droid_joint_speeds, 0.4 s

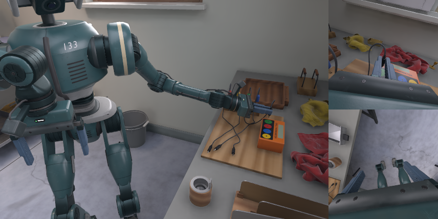R joints 112 10 -100 91 -68 84 -102, 416 28 260, 0 0 -100, 0 -100 0, 110. L joints -40 23 54 101 -23 -26 -111, 186 757 110, 42 89 -17, 90 -43 -1, 10. Torso joints 363. Base. Camera 846 190 598, -84 17 -52, 23 97 -4

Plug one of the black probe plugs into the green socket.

[0.00, 0.00, 0.00, 0.00, 0.00, 0.00, 0.00, 0.00, 0.08, -0.04, -0.03, -0.06, -0.09, 0.04, 0.01, 1.00, 0.000, 0.000, 0.000, 0.000]
